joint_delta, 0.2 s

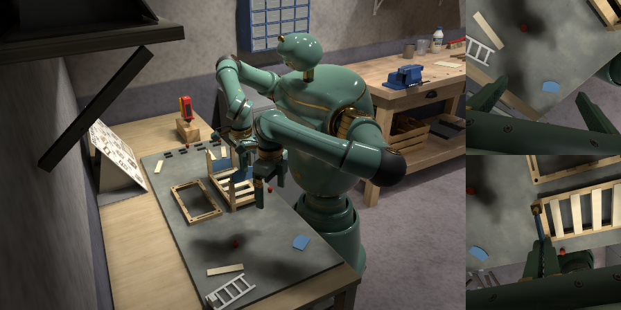R joints 137 -10 -110 79 -77 88 51, 450 111 176, -1 1 -100, -1 -100 -1, 4. L joints 117 64 -83 113 -125 132 -57, 462 309 199, 0 0 -100, -87 -49 0, 108. Torso joints 211. Base. Camera 852 991 763, -33 -81 -48, -91 41 -7

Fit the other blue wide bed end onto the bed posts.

R486499492523487467534496 L500500500499500500499500 B500500500
